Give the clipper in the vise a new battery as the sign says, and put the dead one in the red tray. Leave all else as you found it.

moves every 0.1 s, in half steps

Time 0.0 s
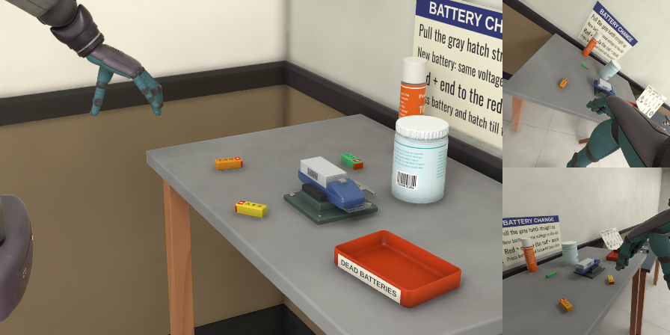C522 R436618634500600500599500517096t515488623i521606624m504606625r487607622l472604602e380526552

R499498497
hold
Ri501500500r500489501l500498501
Ri502500500m501500500r500458494l502476507
Rm502500500r502436467l506446496
Rm502500500r503447447l507438468
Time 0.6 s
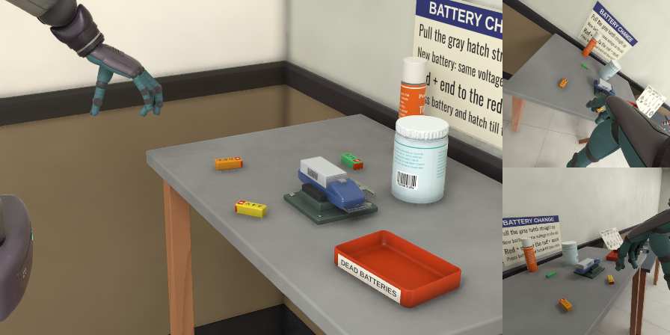C522 R436618634500600500599500517096t515488623i523605624m505606625r488565615l474580609e380526552

Ri501500500r502474452l504460454
Rl502486464
Rl501500485
Rt500501500i500499500m500499500r500501497l501500493
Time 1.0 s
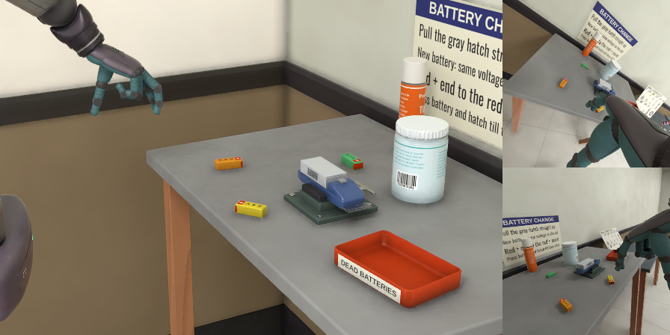C522 R436618634500600500599500517096t515488623i524605624m506606625r490539568l478538564e380526552

R511500497t500512501i500485501m500488500
R528502496500498500500
R559506491500494500500t500514501i500487500m500488500
R593510488500492500500t500512500i500496500m500488500
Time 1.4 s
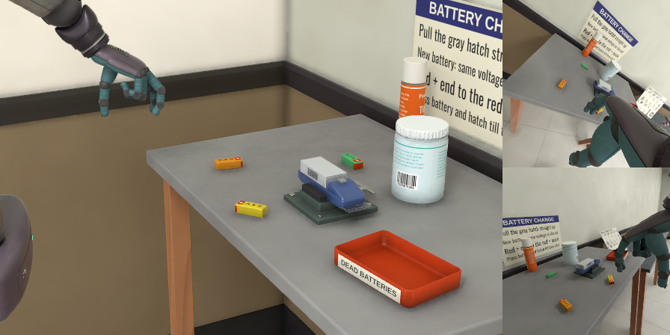C522 R440619633500600500598500517078t515500624i524591625m506595625r490540566l479539560e382527553

R619514484500490500500t500506500i500495500m500490500
R635516484500490500500t500506500i500495500m500495500
R639516485502488501500t500502500i500499500
R642516484503488499500t500509500i500497500m500498500r500500499l500501499
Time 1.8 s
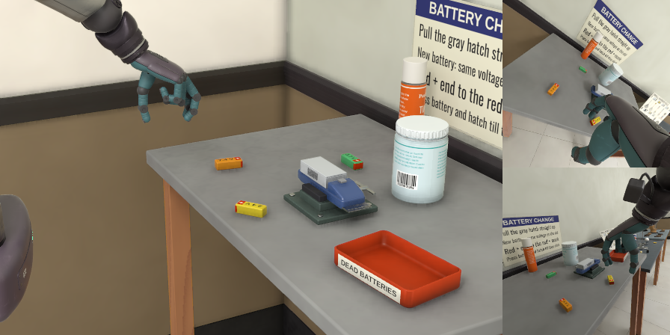C522 R459621631499600499597501523063t515508624i523585625m506586625r490540566l479539559e391528556

R643516482501488498500t500501500i500499500m500499500r500500501l500501500
R643514482501488498500t500505500i500495500m500496500r500500499l500500499
R643514482501488498500t500497500i500499500m500499500r500500501l500500501
R643514482500488500500
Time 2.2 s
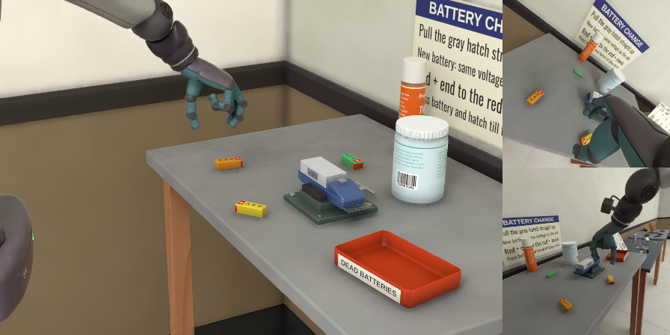C522 R482624629500600499596500530056t515512624i523583625m506583625r490540565l478539559e404531559

R643516482502488501500i500502500
R643516482503488499500i500501500l501500500
R641516481503488499500
R641514481501488498500
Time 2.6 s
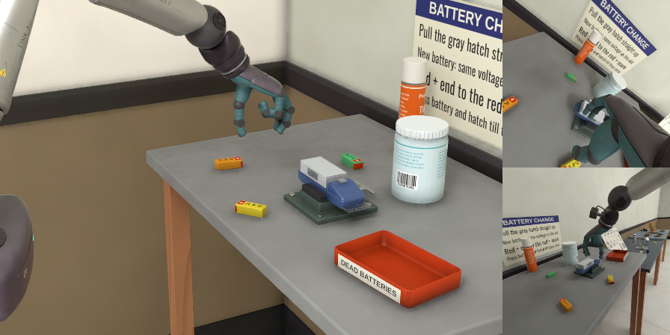C522 R504627627499600500593501536060t515509624i524584625m506584625r490540566l479539560e421536560

R638520482501488498500
R636528483501488498500
R614536484503490499500
R582540488503492499500
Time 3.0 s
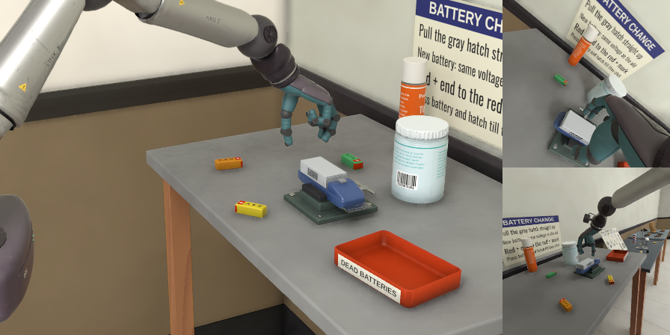C522 R526631625500600499591501542060t515509624i524584625m506584625r490540566l479539560e438545559

R545532491503494499500
R519520495
hold
hold
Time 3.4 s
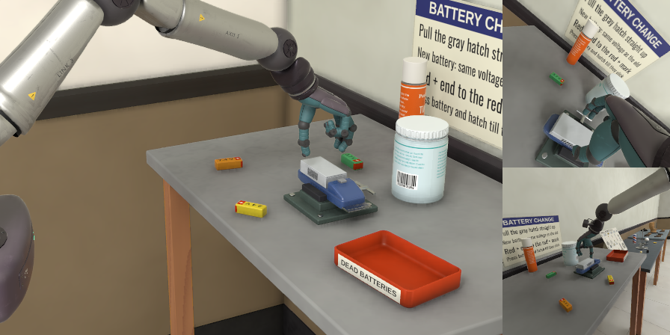C522 R532635624500600500590500544060t515509624i524584625m506584625r490540566l479539560e444550558

hold
hold
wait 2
R496496495
hold
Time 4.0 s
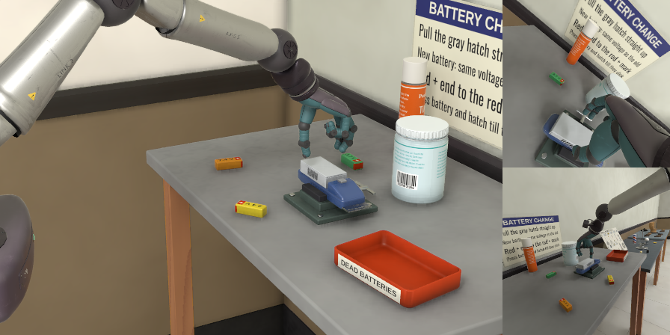C522 R532636624500600500590500544060t515509624i524584625m506584625r490540566l479539560e444550558

hold
R498496496
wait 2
R498506496
R498518496
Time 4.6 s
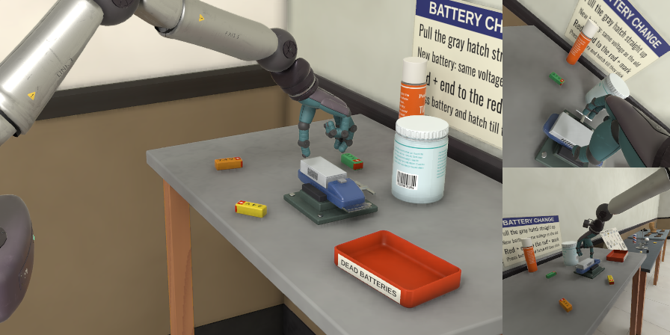C522 R532636624500600501590500544060t515509624i524584625m506584625r490540566l479539560e443549558

R499536497
R499548497
R499548497
R499540497t500505500i500495500m500495500
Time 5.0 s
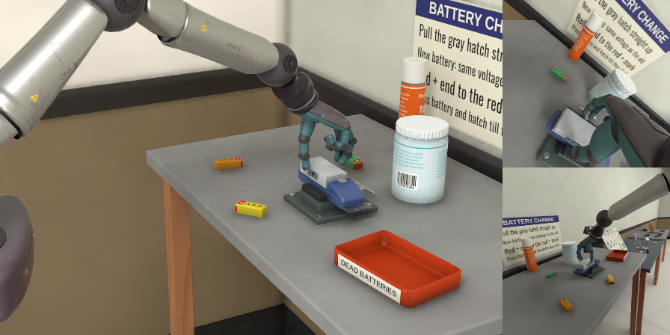C522 R532643624500600500590500544060t515509624i524584625m506584625r490540566l479539560e445552559

R498528496
R498516496t500505500i500495500m500495500
Rt500504500i500495500m500495500
R497502498t500504500i500495500m500495500
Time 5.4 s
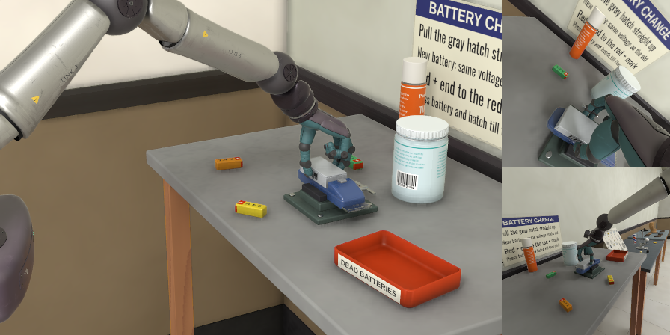C522 R532646624500600501590500544048t515515624i524578625m506578626r490540566l479539560e445554560

Rt500504500i500495500m500498500
R497500498t500504500i500501500m501500500
Rt500499500i500499500m500499500
Rt501511498i500494499m500493498r500500499l500500499
Rt502522495i499486498m500487496r500500497l500500497
Rt502531491i498483496m500483494
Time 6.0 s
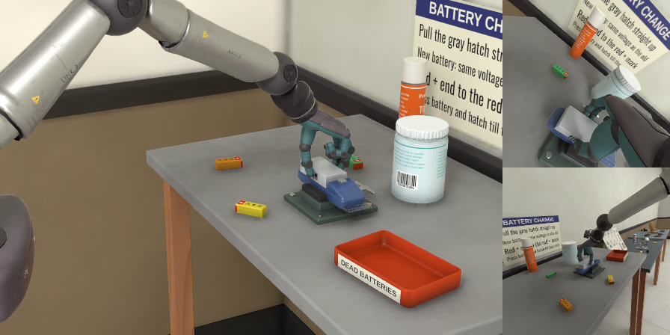C522 R532646624500600500590500544043t515519624i524576625m506576625r490540565l479539559e445554560

R497490498r500500497
R497482498t502530491i498483496m499483495r500500497l501501498
R498472496l501501498
R498460496r500500497l501501498
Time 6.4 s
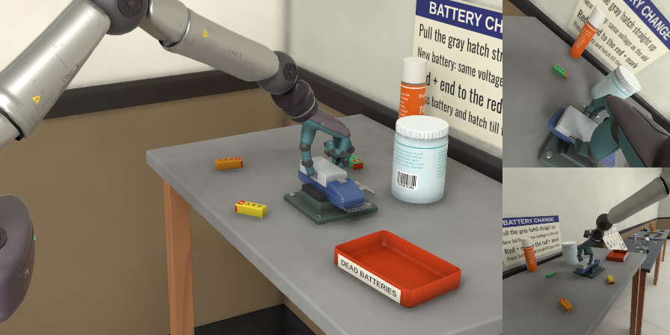C522 R532645624500600500590500544041t515520624i523576625m506576625r490540562l479540556e445553560

R498458496t503530491r500500497l500500498
R501464498
R501474498r500501497l500500498
R499484497
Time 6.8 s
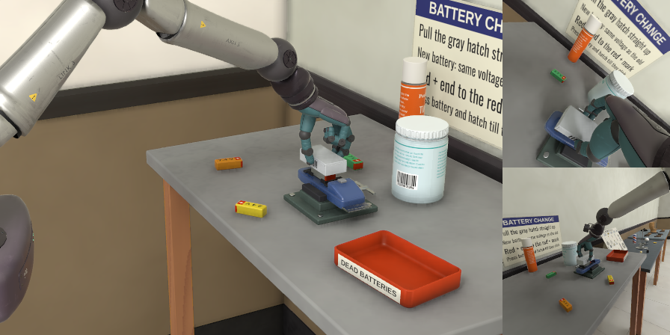C522 R532639624500600500590500544041t515519624i523576625m506575625r490540559l479540553e444551559

hold
Rr500501498l500501499
hold
hold
R485496505t502530491m500484496r499502499l500501499
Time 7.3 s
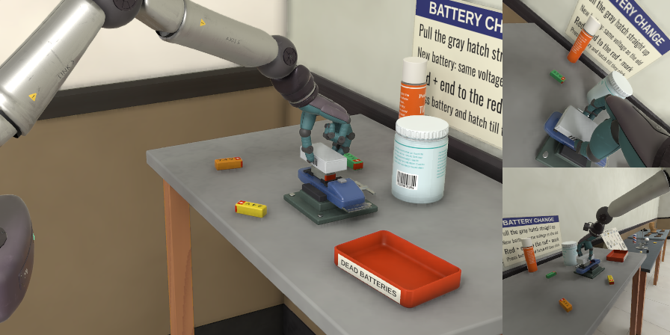C522 R532638624500600500590500544041t515519624i523576625m506575625r490542556l478541552e444551558

R470492515
R441492530
R416494543
R398504554
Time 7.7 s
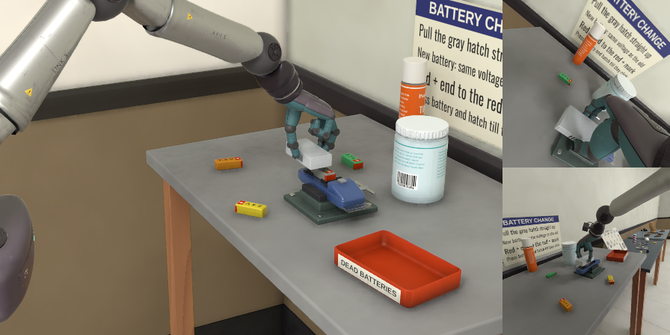C522 R523638629500600501590500544041t515519624i523576625m506576625r489543556l478542551e439548561

R392518557
R394544553
R403564550
R420580541
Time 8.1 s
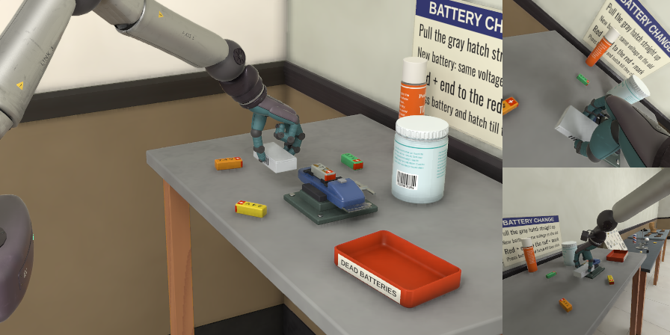C522 R507645638500600501590500544041t515519624i523576625m506576625r489543556l478542551e429548568

R438584531
R459574518
R477556507t501523494i499488498m499488496
R490536501t500508499i500496500m500496499
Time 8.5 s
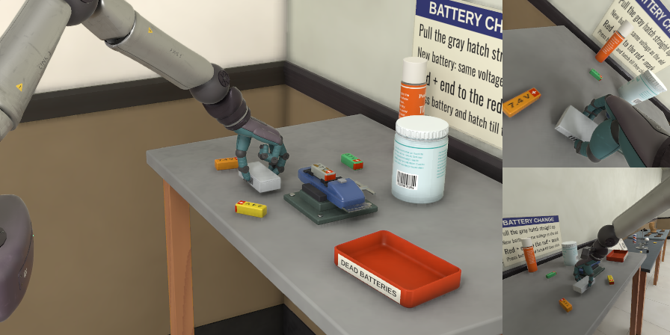C522 R501656641500600500590500544042t515519624i523576625m506576625r489543556l478542551e425553575

R496520500t500499500i500501500m500501500
R498510499t500497500i500503500m500503500
Rt500496500i500505500m500505500
Rt500491500i500509500m500509500r500498504l501498503
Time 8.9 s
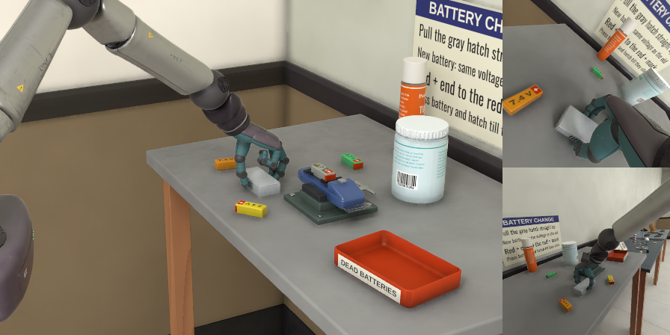C522 R501658641500600500590500544049t515515624i523580625m506580625r489543556l478542551e425555576

Rt500492500i500506500m500506500l500499503
Rt500496500i500502500m500502500r500498507l500499504
Rr500500504l500499502
R498494496r500500503l501498504
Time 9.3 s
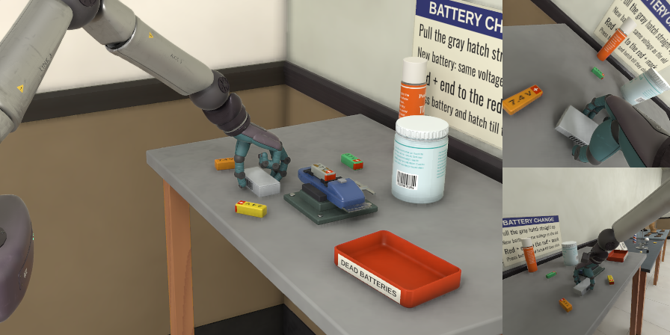C522 R501658641500600500590500544059t515510624i523584625m506584626r490541562l478540555e425555576

R498482496r500500502
R500464496t500507500i500494500m500494500r500499504l501499504
R513440489t500503500i500499500m500498500
R534420478t501513499i500494500m500494499r501500500l500501500
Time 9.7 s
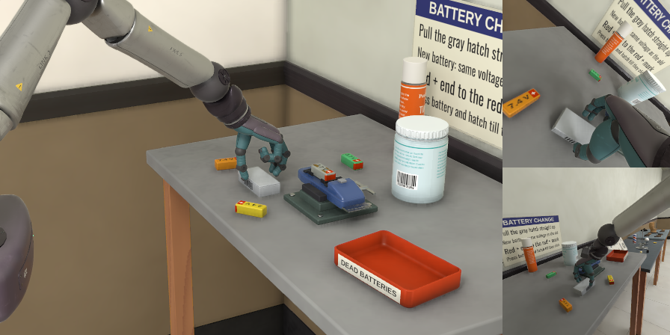C522 R502653641500600501590500544052t515514624i523580625m506580626r490540566l479539559e425553575

R559412463t500504500i500495500m500495500r500500501l500500501
R581418450t500504500
R594428444t499502500i500495500m500495500r500500501
R600436441t500506499m500497499l501500500
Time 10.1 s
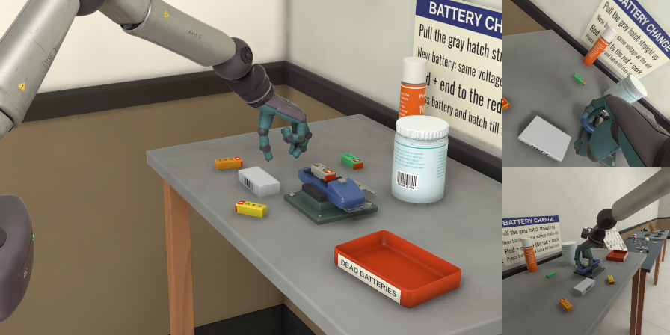C522 R514641634500600501590500544040t515520624i523574625m506574625r490540566l478539560e431548567

R604446438t501517497i499492499m500492498r500500497l501501498
R601458439t500502500i500498500m500498500r500500499l500501500
R581480450t500508499i500494499m500494499r500500498l500501498
R555500465500500500500t499492502i501502500m500503501r500500501l500500501
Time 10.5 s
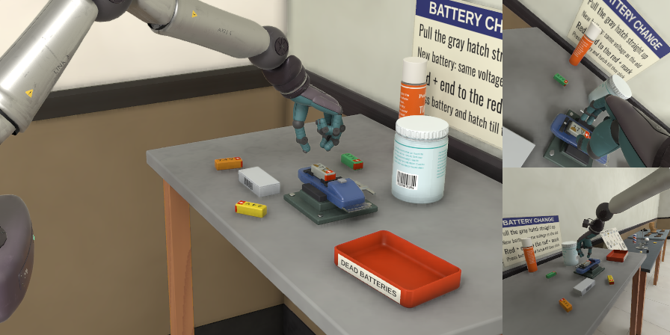C522 R529635625500600500590500544025t515529623i523569625m506569624r490540565l479540558e441548559

R528510480
hold
R503502495r500500501
hold
hold
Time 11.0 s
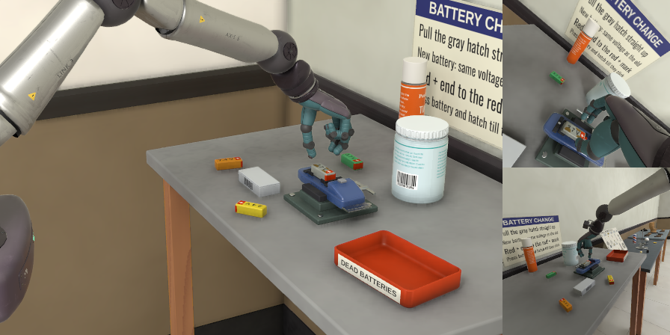C522 R532636624500600500590500544035t515522625i524571625m506572625r490540566l479539560e444550558

R499516497
R499534497
R498550496
R498552496t500506500i500496500m500495500
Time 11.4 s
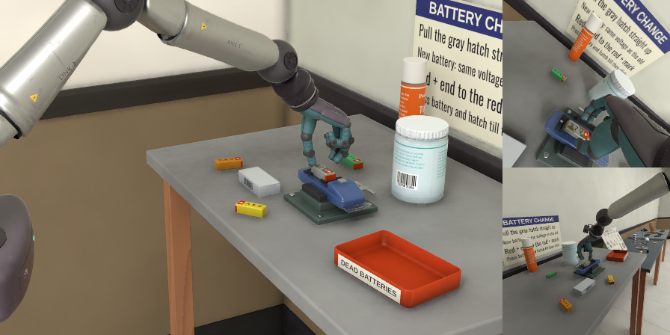C522 R532642624500600500590500544035t515522625i524571625m506572625r490540566l479539560e445552559

R497540498
R497526498t500506500
R498512499t500505500i500496500m500495500
Rt500505500i500496500m500496500
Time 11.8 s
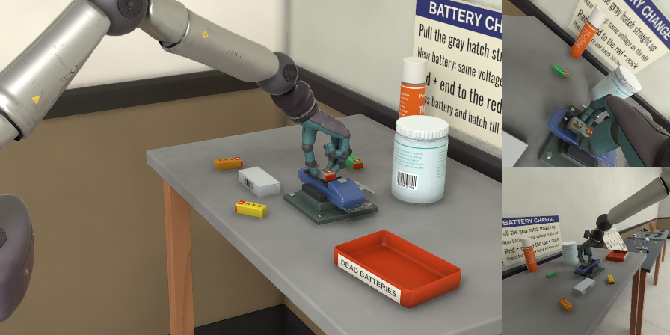C522 R532646624500600500590500544022t515529625i524566625m506566625r490540566l479539560e445554560

Rm500495500
Rt500499500i500496500m500501500
Rt501507498i499498500m500497499
Rt502519494i499493498m500492497r500500497l500500498
Rt503530488i498488495m499486494
R498498496t503531487i498486495m499486494r500500497l501500497
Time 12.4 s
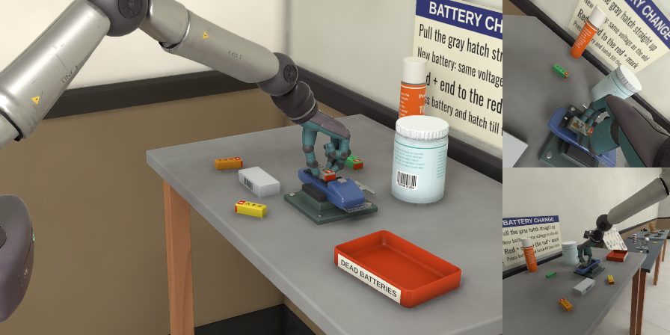C522 R532646624500600500590500544017t515532624i524564625m506564625r490540564l479539558e446554560

R498490496i498486495m499485494r500500497l501501497
R499482497r500500497
R499472497r500500497l500500498
R499460497r500500497l500500498
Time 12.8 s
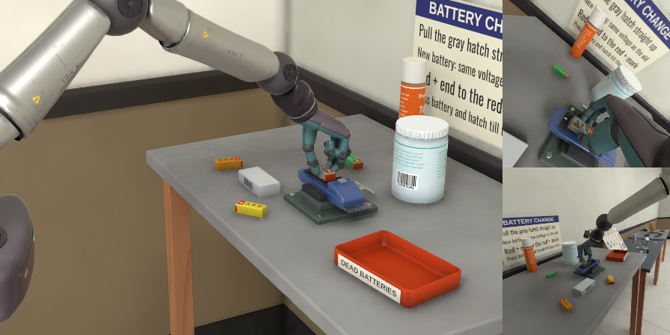C522 R532645624500600500590500544017t515532624i523564625m506564625r490540561l479540555e445553560

R498460496
R497464498r500501497l500501498
R498476499
R499484497
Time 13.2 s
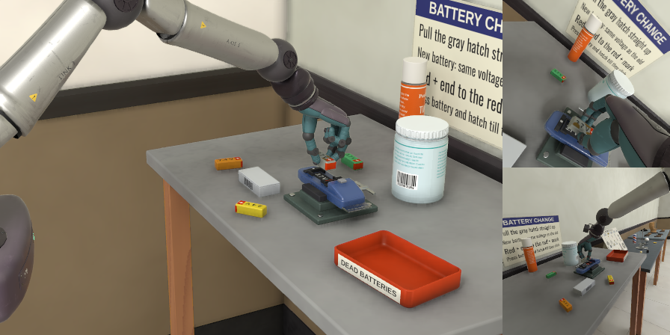C522 R532640624500600500590500544017t515532624i523564625m506564625r490541558l479541553e444551559

R499492497m500485493r499501499l500501498
hold
hold
R503498479t503529488r500501499
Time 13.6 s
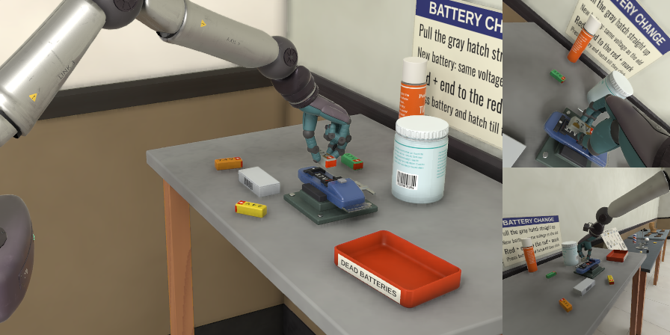C522 R532639624500600500590500544017t515532624i524564625m507564625r490542557l478542551e444551559

R510498455t503527489i498487496m499486494
R521498417r500501499
R531500386t503526490i498488496
R536500365m498487494
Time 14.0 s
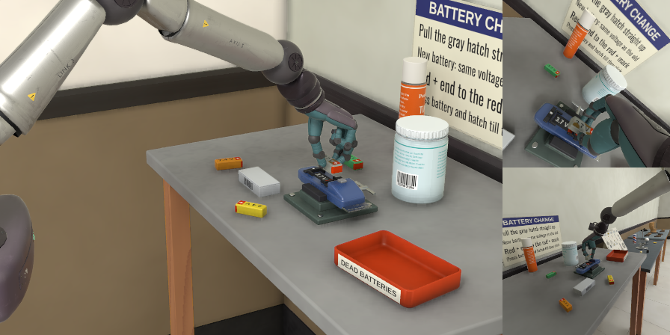C522 R535639614500600500590500544017t515532624i523564625m507564625r490543556l478542551e446548553

R541500357t503525490
R541500352
R542502351
R542500351
